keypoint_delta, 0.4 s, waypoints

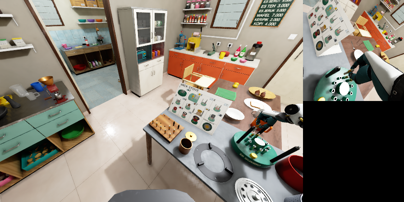R 644 496 375, 0 100 1, 5 -1 100, 1, tips 16 35 124, 17 57 125, 7 45 63, -10 43 56, -22 42 51. Base. Head -1 39. Camera 727, 0 63 77, 100 0 0

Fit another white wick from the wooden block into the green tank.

R510556497502499504502499495t501510497i501490496m500500500r500500500l500500500 B500500500
